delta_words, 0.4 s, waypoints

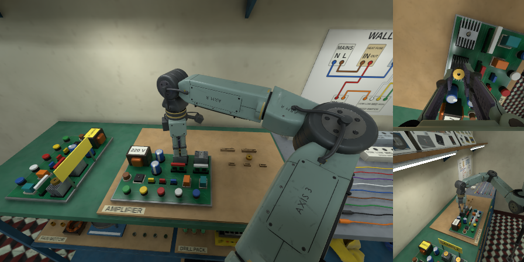R -62 414 424, 0 100 0, 17 0 -99, 22. Base. Head 4 38. Camera 505, 0 62 79, 100 0 0

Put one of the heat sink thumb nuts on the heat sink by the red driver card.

R down 1 away 1 cw 8 close 10 B500500500
